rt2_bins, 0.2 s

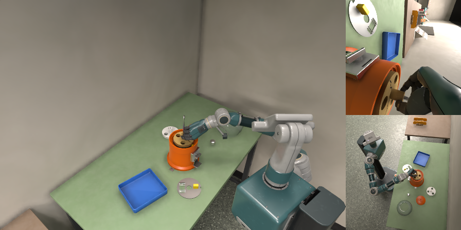R 581 -47 1036, 79 26 -56, -32 95 -1, 8, tips 15 30 124, 15 62 125, 7 44 63, -10 41 57, -21 41 51. Base. Camera -162 555 1910, 64 -46 -61, -59 -81 -1

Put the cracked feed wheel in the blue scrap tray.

0 128 128 157 128 128 128 255 128 128 128 128 128 128 128 129 127 128 129 127 128 129 127 128 128 128
